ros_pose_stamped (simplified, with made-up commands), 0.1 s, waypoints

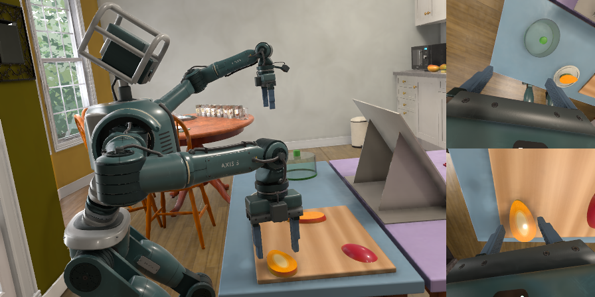R 357 -424 809, 0 0 -100, 100 9 0, 68. L 522 343 1040, 0 0 -100, 0 -100 0, 110. Base. Camera 207 -1222 1199, 7 98 -19, 99 -10 -11
right_pose: {position: {x: 0.3574, y: -0.4240, z: 0.8095}, orientation: {x: -0.676, y: -0.737, z: 0.002, w: 0.001}}
right_gripper: {position: 0.0685}
left_pose: {position: {x: 0.5219, y: 0.3433, z: 1.0397}, orientation: {x: 1.000, y: -0.001, z: 0.000, w: 0.002}}
left_gripper: {position: 0.1100}
base: {forward: 0.0000, left: 0.0000, turn_left: 0.000}

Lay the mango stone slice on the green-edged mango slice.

right_pose: {position: {x: 0.3584, y: -0.4241, z: 0.7985}, orientation: {x: -0.676, y: -0.737, z: 0.002, w: 0.001}}
left_pose: {position: {x: 0.5218, y: 0.3432, z: 1.0401}, orientation: {x: 1.000, y: 0.000, z: 0.000, w: 0.000}}
